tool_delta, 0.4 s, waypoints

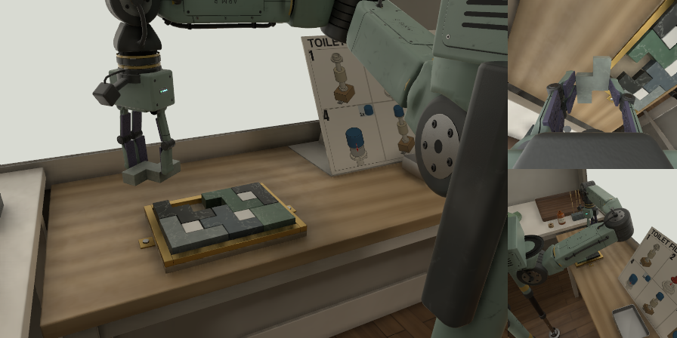R -173 249 598, -1 100 1, 88 1 -47, 54. Base. Camera 344, 0 41 91, 100 0 0

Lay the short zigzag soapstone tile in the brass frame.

R508568511499500562488 B500500500
